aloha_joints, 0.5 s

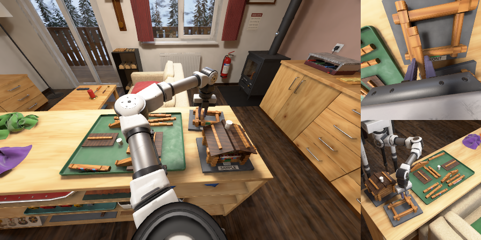R joints -30 103 88 87 77 93 -54, 784 -134 91, -1 1 -100, -5 -100 -1, 19. Torso joints 531. Base. Camera 254 -1 529, 74 -1 -67, -2 -100 0
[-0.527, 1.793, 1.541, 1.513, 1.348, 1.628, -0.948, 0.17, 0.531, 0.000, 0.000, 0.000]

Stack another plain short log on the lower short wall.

[-0.208, 1.758, 1.602, 1.200, 1.382, 1.621, -0.877, 0.10, 0.531, 0.000, 0.000, 0.000]
